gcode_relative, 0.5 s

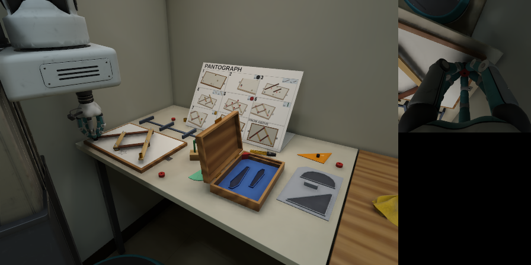R 140 431 828, 0 0 -100, 21 98 0, 17, tips 0 -17 146, 16 -4 147, 9 14 146, -10 13 147, -16 -5 147. Base. Camera 35 -615 1266, 48 76 -43, 84 -54 -2

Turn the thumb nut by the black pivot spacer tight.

G91 G1 X0.1 Y0.2 Z-0.5 A0.3 B0.2 C-31.2 S20.3
M100 (thumb) 0.0 -7.1 2.4
M100 (index) 10.6 -4.3 4.9
M100 (middle) 5.7 7.8 4.4
M100 (ring) -6.0 7.7 3.6
M100 (little) -11.2 -2.5 5.4
